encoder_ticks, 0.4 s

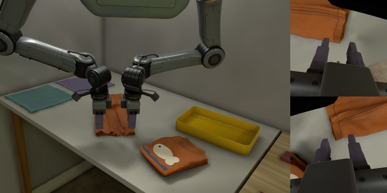R joints 13 23 -92 109 -56 -83 62, 82 -34 63, 12 -2 -99, 99 -9 12, 35. L joints 25 35 -105 117 -36 -76 42, 92 94 64, 12 -1 -99, -99 9 -12, 36. Torso joints 616. Base. Camera -877 160 612, 89 -23 -40, -22 -97 6
2201,2315,1006,3284,1410,1105,2758,35,2327,2446,851,3375,1644,1187,2529,36,616,0,0,2048

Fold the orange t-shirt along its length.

2209,2310,998,3279,1402,1111,2775,35,2328,2445,850,3372,1646,1190,2529,36,615,0,0,2048
